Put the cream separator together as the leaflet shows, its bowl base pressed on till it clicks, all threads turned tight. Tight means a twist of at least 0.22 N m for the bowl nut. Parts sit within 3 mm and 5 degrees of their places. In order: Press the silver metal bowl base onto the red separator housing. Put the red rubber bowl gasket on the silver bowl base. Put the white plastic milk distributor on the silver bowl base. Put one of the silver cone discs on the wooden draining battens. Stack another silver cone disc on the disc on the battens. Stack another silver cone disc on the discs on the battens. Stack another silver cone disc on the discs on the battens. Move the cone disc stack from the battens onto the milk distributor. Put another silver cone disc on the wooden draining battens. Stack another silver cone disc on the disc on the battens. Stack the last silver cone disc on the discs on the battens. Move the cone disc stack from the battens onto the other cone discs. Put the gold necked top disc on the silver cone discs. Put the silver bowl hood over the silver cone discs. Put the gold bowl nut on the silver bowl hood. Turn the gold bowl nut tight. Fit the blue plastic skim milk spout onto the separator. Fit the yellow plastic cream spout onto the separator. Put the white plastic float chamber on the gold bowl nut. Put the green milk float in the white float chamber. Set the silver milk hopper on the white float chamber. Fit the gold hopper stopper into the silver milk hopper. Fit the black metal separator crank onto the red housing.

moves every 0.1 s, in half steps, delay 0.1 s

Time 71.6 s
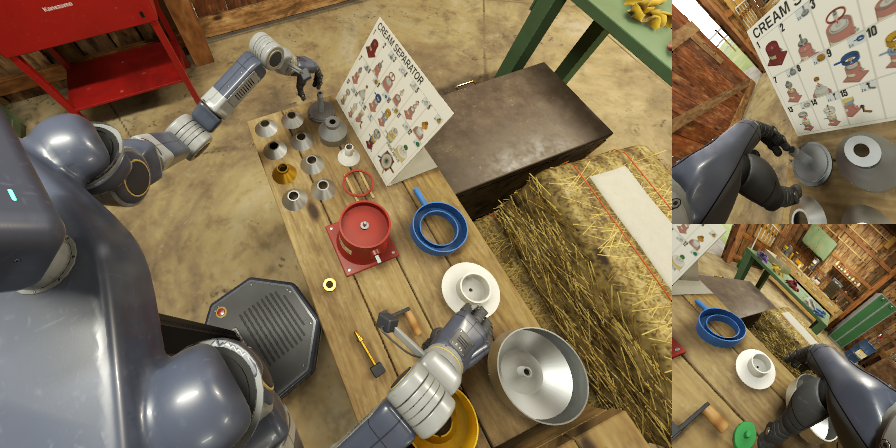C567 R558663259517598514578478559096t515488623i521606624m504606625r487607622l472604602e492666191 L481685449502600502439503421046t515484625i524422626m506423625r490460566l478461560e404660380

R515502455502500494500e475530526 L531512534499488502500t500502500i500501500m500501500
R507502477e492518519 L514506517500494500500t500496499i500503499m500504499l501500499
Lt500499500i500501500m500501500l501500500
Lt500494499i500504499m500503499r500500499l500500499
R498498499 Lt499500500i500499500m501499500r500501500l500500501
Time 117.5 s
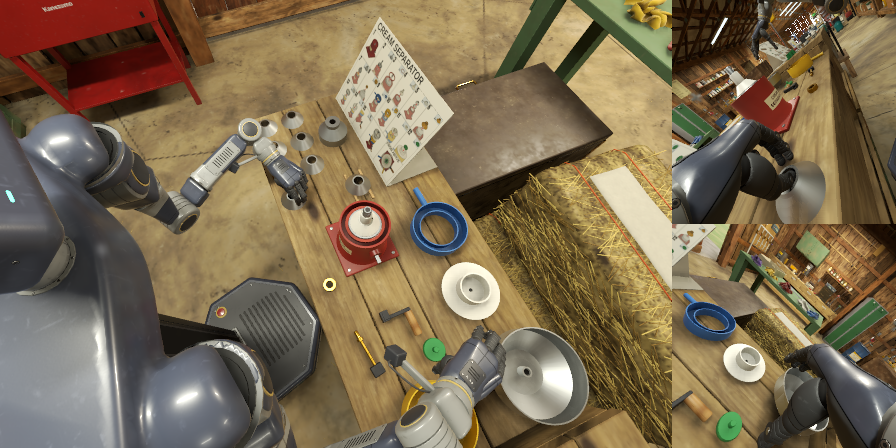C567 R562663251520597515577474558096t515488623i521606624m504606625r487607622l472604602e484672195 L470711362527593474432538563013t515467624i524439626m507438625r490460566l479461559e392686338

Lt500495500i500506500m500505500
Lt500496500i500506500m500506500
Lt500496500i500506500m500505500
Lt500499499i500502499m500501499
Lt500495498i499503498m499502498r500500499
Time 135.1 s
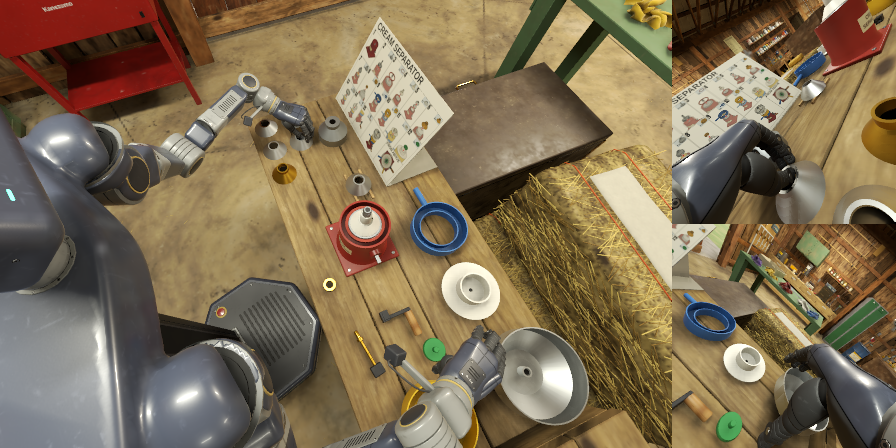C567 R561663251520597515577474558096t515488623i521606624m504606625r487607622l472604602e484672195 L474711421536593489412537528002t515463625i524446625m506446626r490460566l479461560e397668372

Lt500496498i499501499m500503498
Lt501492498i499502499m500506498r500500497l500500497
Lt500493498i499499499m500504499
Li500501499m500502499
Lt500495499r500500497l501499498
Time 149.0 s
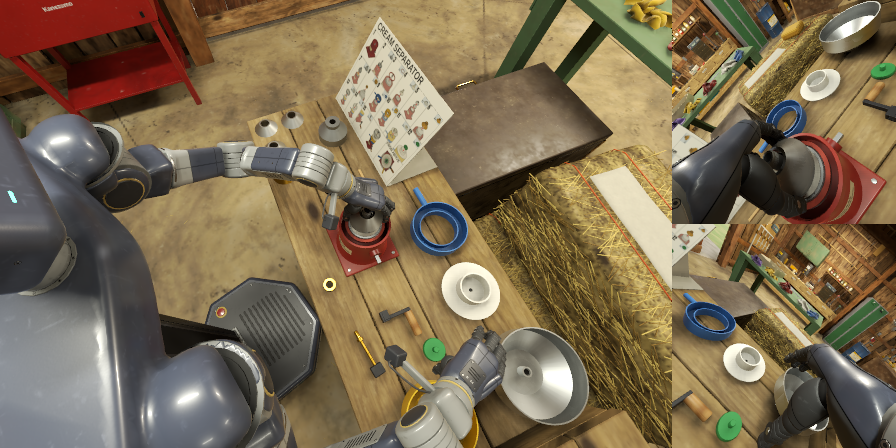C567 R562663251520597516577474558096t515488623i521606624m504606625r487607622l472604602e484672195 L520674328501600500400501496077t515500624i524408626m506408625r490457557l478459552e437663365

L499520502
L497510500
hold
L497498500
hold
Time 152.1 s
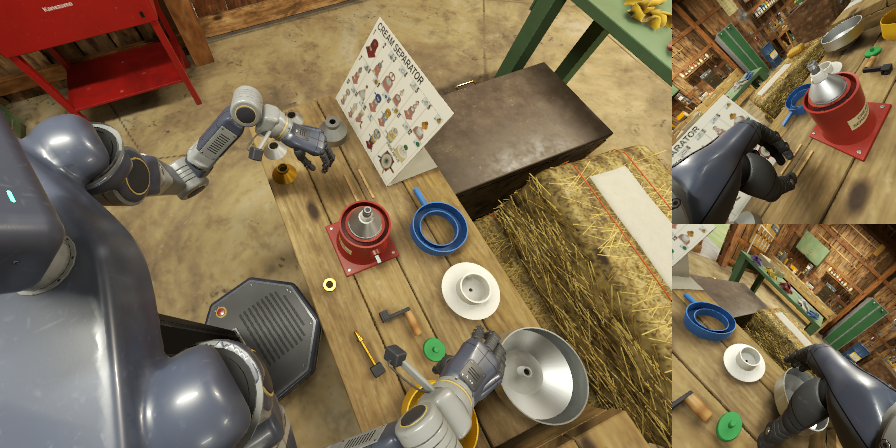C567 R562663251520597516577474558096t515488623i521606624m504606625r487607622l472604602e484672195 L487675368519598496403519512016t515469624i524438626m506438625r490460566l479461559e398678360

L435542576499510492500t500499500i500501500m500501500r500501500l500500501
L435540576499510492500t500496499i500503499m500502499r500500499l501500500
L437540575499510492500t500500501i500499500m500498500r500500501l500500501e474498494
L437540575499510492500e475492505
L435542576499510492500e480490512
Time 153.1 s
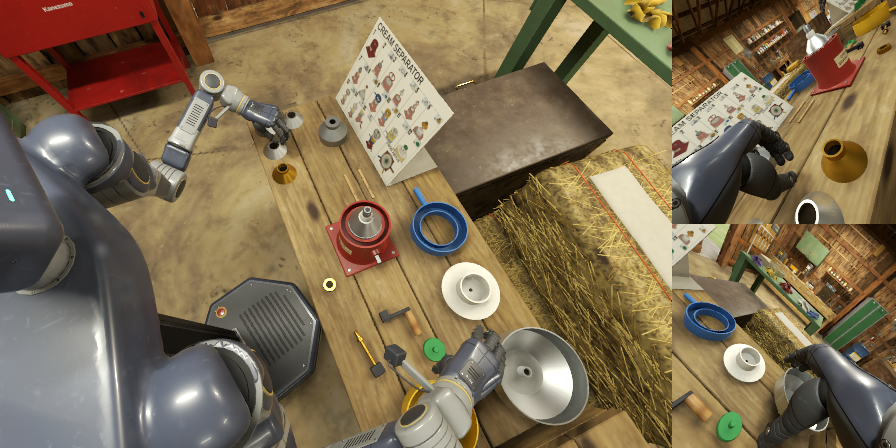C567 R561663251520597516577474558096t515488623i521606624m504606625r487607622l472604602e484672195 L454697409535593489411537527014t515467625i524439625m506438625r490460566l478461560e384677357

L487530512
L496518502
hold
hold
hold
hold
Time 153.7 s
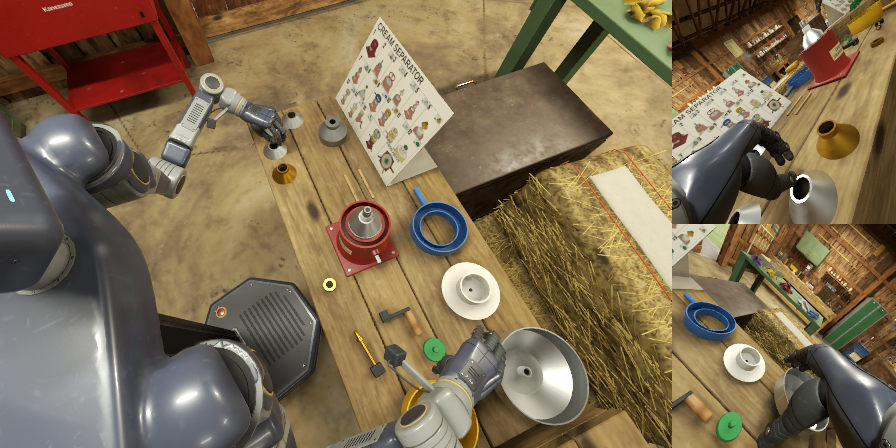C567 R561663251520597515577474558096t515488623i521606624m504606625r487607622l472604602e484672195 L451703412536593489412538529014t515467625i524439625m506438625r490460566l478461560e384676359

hold
L500498497
hold
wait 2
L498516499
L498532499
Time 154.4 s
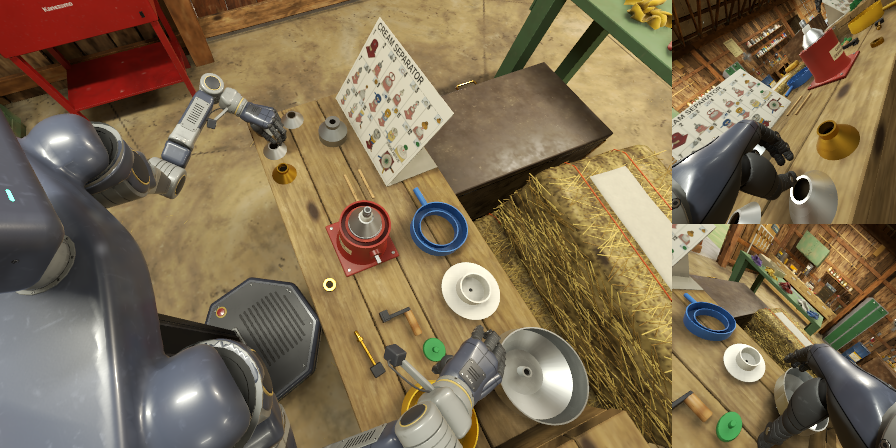C567 R561663251520597515577474558096t515488623i521606624m504606625r487607622l472604602e484672195 L451703412536593489412537529014t515467625i524439625m506438625r490460566l478461560e384676359

L498536499
L498530499
L498518499
hold
hold
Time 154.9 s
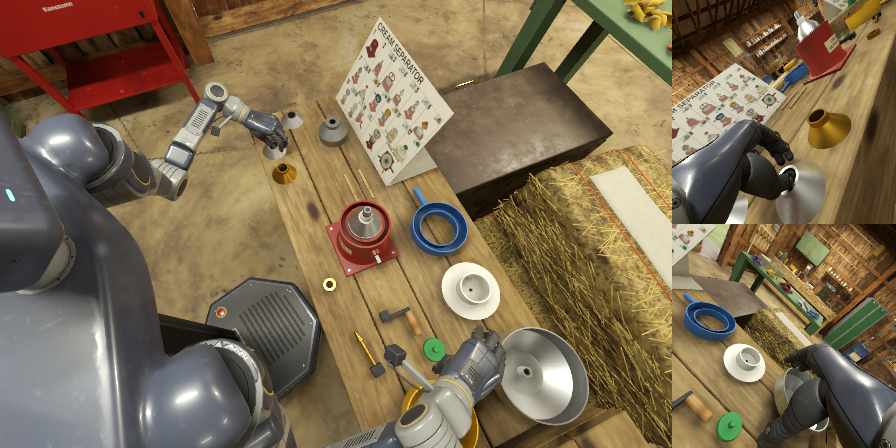C567 R562663251520597515577474558096t515488623i521606624m504606625r487607622l472604602e484672195 L451711412536593488412538529013t515467625i524439625m506438625r490460566l478461560e385677358

Lt500495499i500504500m500504500
Lt500494500
Li500505500m500504500
Lt500496500i500505500m500505500
Lt500495500i500505500
Lt500499500i500501500m500505500
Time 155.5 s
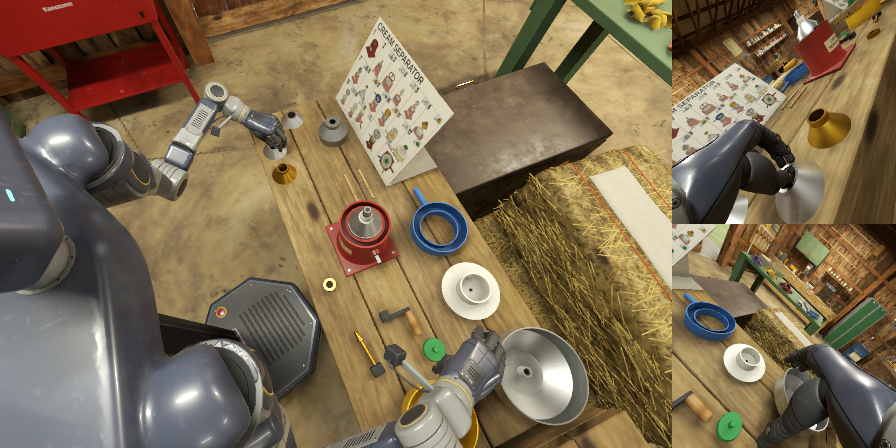C567 R561663251520597515577474558096t515488623i521606624m504606625r487607622l472604602e484672195 L451711412536593489412537529003t515462625i524444626m506443625r490460566l478461560e385677358

Lt500496498i499502499m500501499r500500499l501500499
Lt501491496i499503498m499502498r500500497l501500497
Lt501491497
Li499504499m500503499r500500497
Lr500500497l500500497
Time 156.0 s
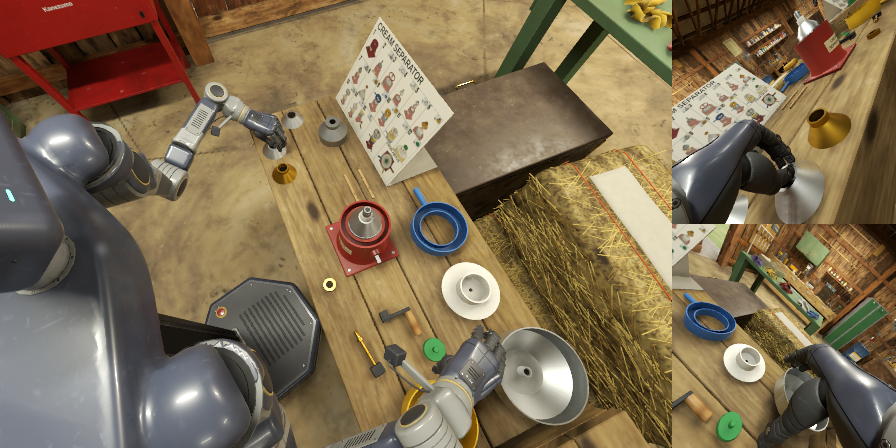C567 R562663251520597515577474558096t515488623i521606624m504606625r487607622l472604602e484672195 L451711412536593489412538529000t515460624i524445625m506444625r490460564l479461558e385677358

Lr500500497
Lr500500497
L498498499r500500497l500499498
L498484499
L503470497
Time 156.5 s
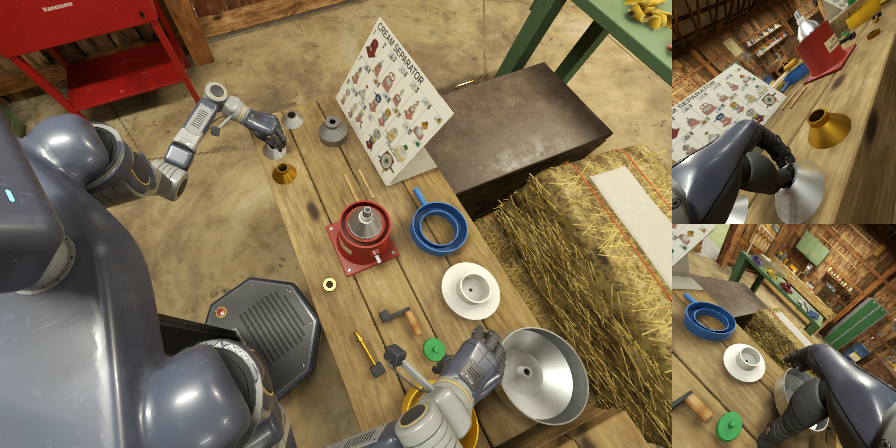C567 R562663251520597515577474558096t515488623i521606624m504606625r487607622l472604602e484672195 L451711412536593489412538529000t515460624i523445626m507445625r490460560l479460554e385677358

L518458489r499499499l500499499
L535454480e500498503
L558458468
L575466461r500498499
L586482455
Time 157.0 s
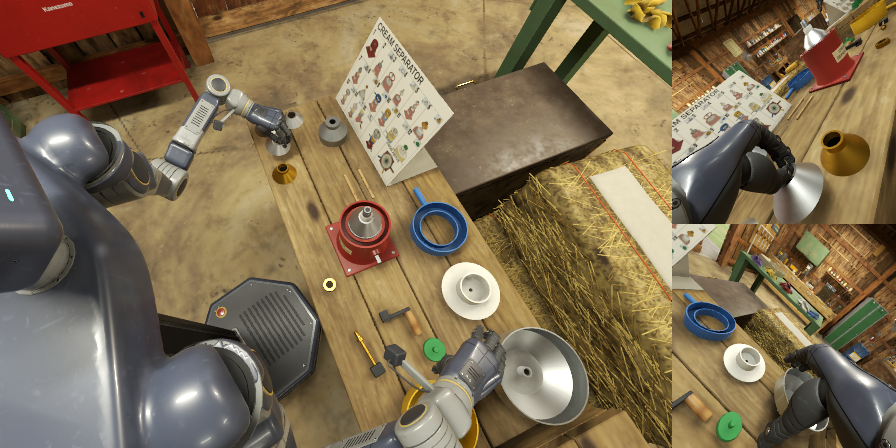C567 R561663251521597515577474558096t515488623i521606624m504606625r487607622l472604602e484672195 L459700408535593489412537529000t515460624i523446626m507445625r490459558l478459553e386677358

L588492452
L588498452
L587502453
L587504453e528500508
L587504453e527496512
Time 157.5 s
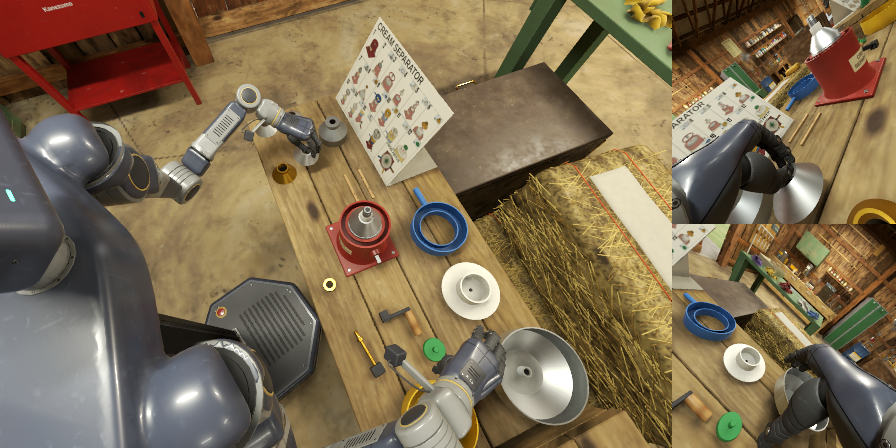C567 R562663251520597515577474558096t515488623i521606624m504606625r487607622l472604602e484672195 L484699395535593488412537529000t515460624i523446626m507445625r490458557l478459553e394679357

L589504454
L589504454
L587504453
L584504456
L572506462
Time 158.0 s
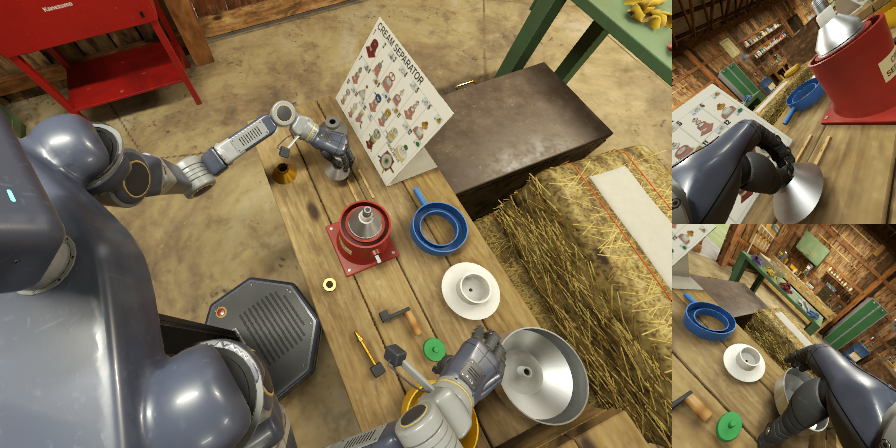C567 R562663251520597515577474558096t515488623i521606624m504606625r487607622l472604602e484672195 L509700382535593488412537529000t515460624i523446626m507445625r490458557l478459553e404677361

L557508470
L536514483
L516518493
L504512498
L498504499
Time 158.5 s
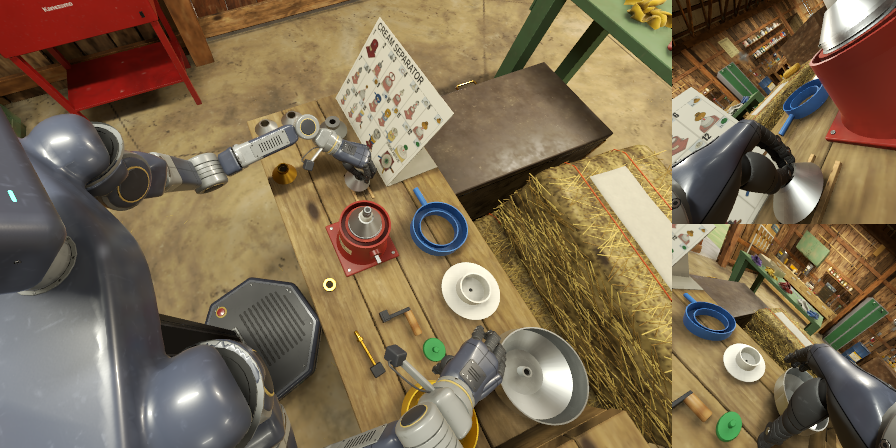C567 R562663251520597515577474558096t515488623i521606624m504606625r487607622l472604602e484672195 L523703375535593489412537529000t515460624i523446626m507445625r490458557l478459553e412675362

Lt500494498m499503498
hold
hold
hold
L497508500
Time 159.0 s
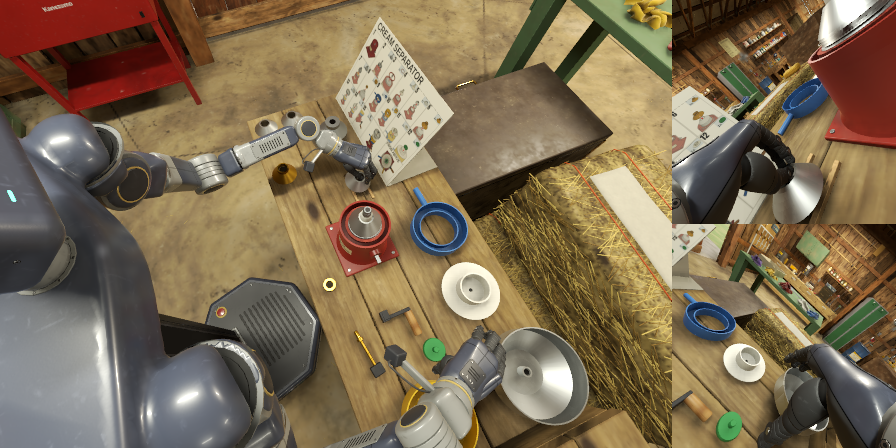C567 R562663251520597516577474558096t515488623i521606624m504606625r487607622l472604602e484672195 L523704375536593489412537529000t515460624i523446626m506445625r490458557l478459553e412676362

L494516500
L494518500
L497518500
hold
L498502499
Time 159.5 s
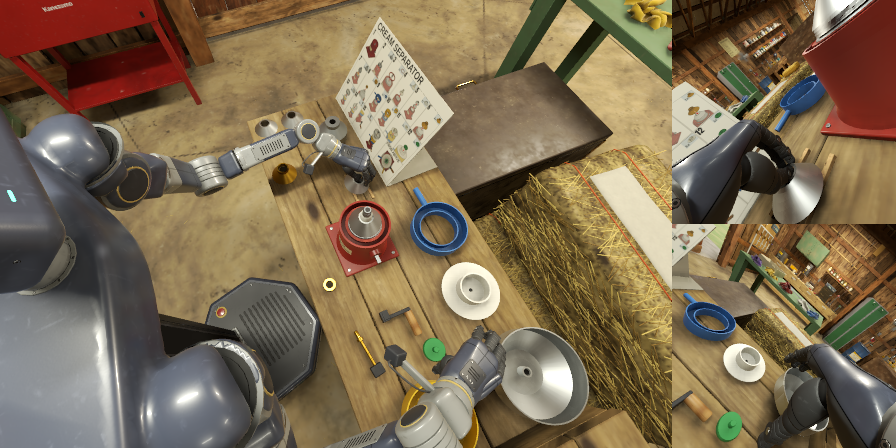C567 R562663251520597516577474558096t515488623i521606624m504606625r487607622l472604602e484672195 L522708375536593489412537529000t515460624i523446626m506445625r490458557l478459553e412676361

hold
hold
Lt500495499i500503499m500502500
Lt500498500i500501500m500501500
Lt500501500i500499500m500499500
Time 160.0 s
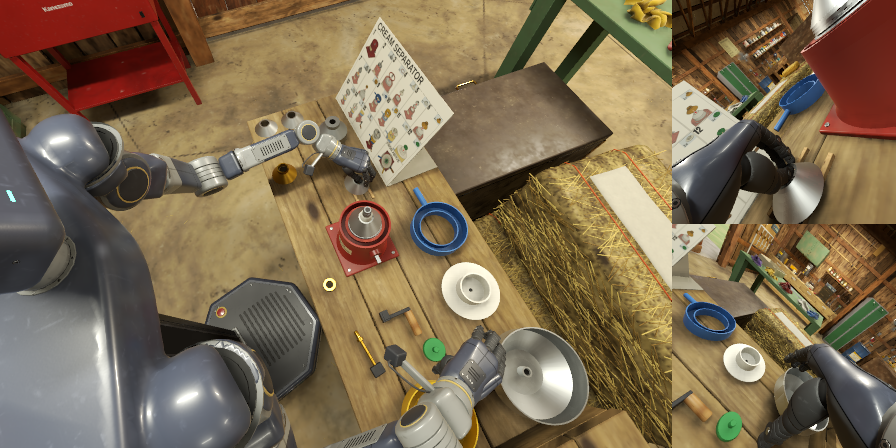C567 R562663251520597516577474558096t515488623i521606624m504606625r487607622l472604602e484672195 L522708375536593489412538529000t515460624i523446626m506445624r490458557l478459553e412676360

Lt500502500i500498500m500498500
Lt500503500i500496500m500496500
Lt500504500i500495500m500495500
L497498500t500504499i500495500r500502503l500502502
Lr500502504l500501504
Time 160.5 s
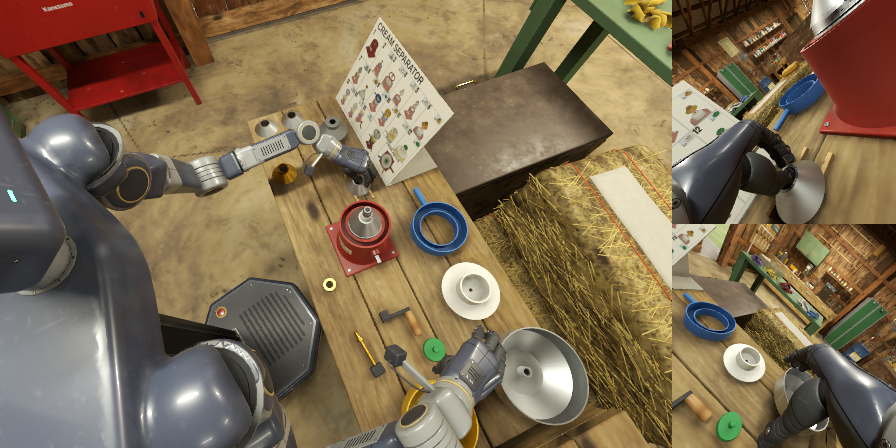C567 R562663251520597516577474558096t515488623i521606624m504606625r487607622l472604602e484672195 L522709375536593489412537529007t515464625i524442626m506441625r490458557l478459553e412676360

Lr500503504
Lr500500505l500500503
L497496500t500501501r500500504
L489484504r500499503l501500502
L479470509r500500502e484496510
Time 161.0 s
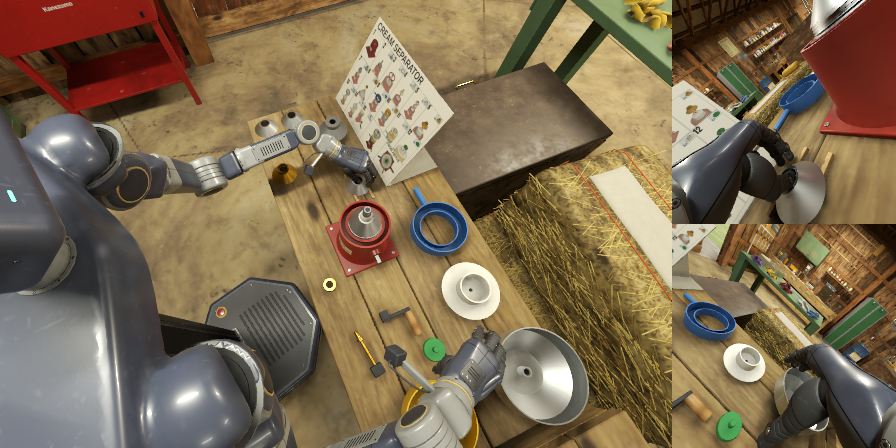C567 R562663251520597516577474558096t515488623i521606624m504606625r487607622l472604602e484672195 L522708375536593489412537529013t515467624i524439626m506439625r490460564l478460557e412676360

L471458515
L464450527500498500500l500501501
L452462551500492500500
L439478574500486500500
L433486585499484502500
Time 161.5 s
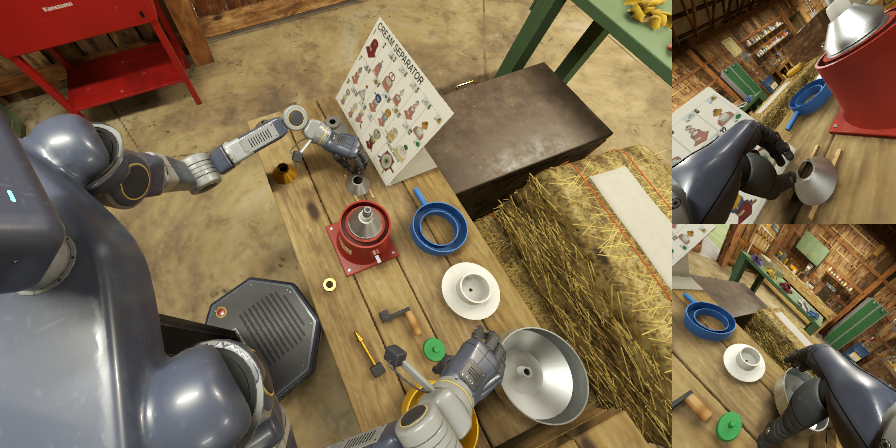C567 R562663251520597516577474558096t515488623i521606624m504606625r487607622l472604602e484672195 L514698383536593490411537526014t514468625i524439626m506439625r490460566l478461559e406676362

L433486585499484502500
L433486585500484500500e473490514
L433488585500484500500e473488516
L433490585500484500500e477488517
L433492585500484500500e480486517
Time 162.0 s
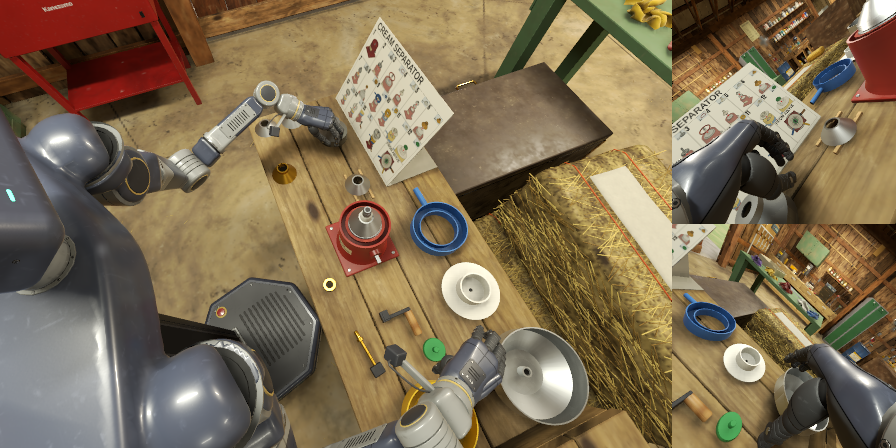C567 R562663251520597516577474558096t515488623i521606624m504606625r487607622l472604602e484672195 L496695407537593495408537512014t514468625i524439626m506439625r490460566l478461559e398675364

L435498586500484500500e483484520
L435508586502486501500
L434518583500486500500
L435526579500486500500
L442528574502486501500
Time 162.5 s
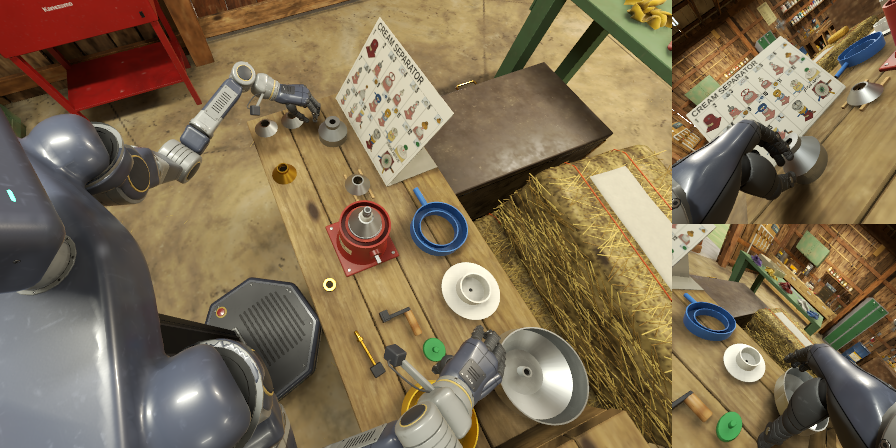C567 R562663251520597516577474558096t515488623i521606624m504606625r487607622l472604602e484672195 L478696431538593500407538498014t514468625i524439626m506439625r490460566l478461559e394671369

L449526567502488501500
L461520549500490500500
L474514530
L486506514502496501500
L496500502
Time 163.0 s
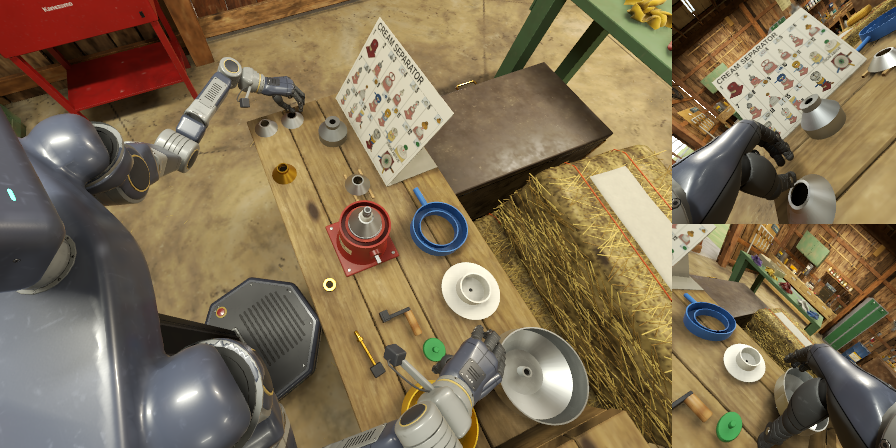C567 R561663251521597515577474558096t515488623i521606624m504606625r487607622l472604602e484672195 L465703447537593504408538489014t514468625i524439626m506439625r490460566l478461559e394666374

hold
hold
L498514499
L498530499
L498536499501502498500
